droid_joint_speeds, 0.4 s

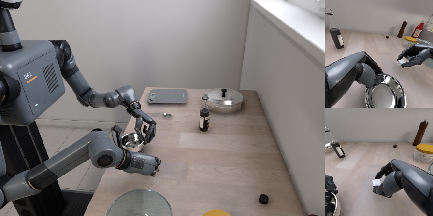R joints 4 27 -17 120 33 -65 51, 551 -128 48, 2 61 -79, 99 -12 -6, 7, tips 16 30 124, 25 63 125, 6 44 70, -13 41 62. L joints 4 21 -34 124 19 -62 66, 499 -3 55, -2 -70 -72, -99 -7 8, 0, tips 17 -37 123, 24 -51 125, 6 -50 124, -13 -42 57. Torso joints 611. Camera 715 -751 660, -15 85 -51, 99 15 -4

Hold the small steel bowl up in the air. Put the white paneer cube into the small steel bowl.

[0.50, 0.11, -0.16, 0.32, -0.39, -0.87, 0.39, 1.00, 0.000, 0.000, 0.000, 0.000, 0.000, 0.000, 0.000, 0.000, 0.000, 0.000, 0.000, 0.000, 0.49, -0.36, -0.07, -0.39, -0.43, -0.26, 0.55, 1.00, 0.000, 0.000, 0.000, 0.000, 0.000, 0.000, 0.000, 0.000, 0.000, 0.000, 0.000, 0.000, -0.001]
